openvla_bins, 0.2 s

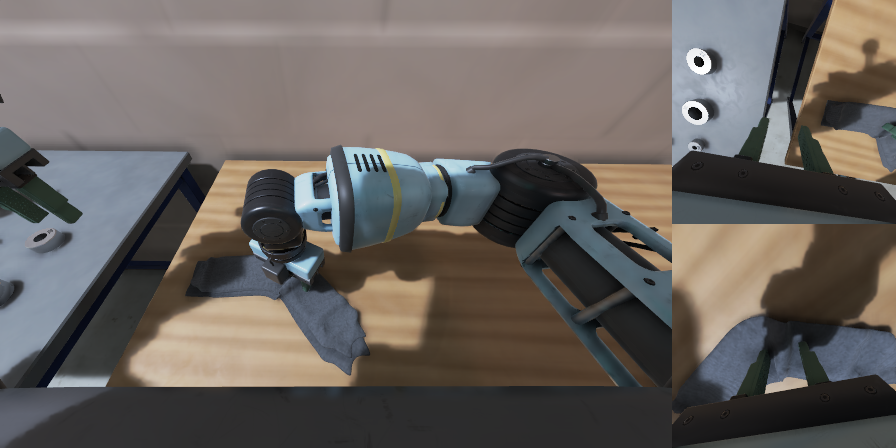R -79 108 441, 0 62 78, 89 36 -28, 40. L -415 -16 326, 0 61 79, 100 1 0, 42. Base. Head 0 52. Camera 1249, 0 -62 -78

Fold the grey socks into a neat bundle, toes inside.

128 128 128 128 128 128 79 128 128 128 128 128 128 97 128 128 128 128 128
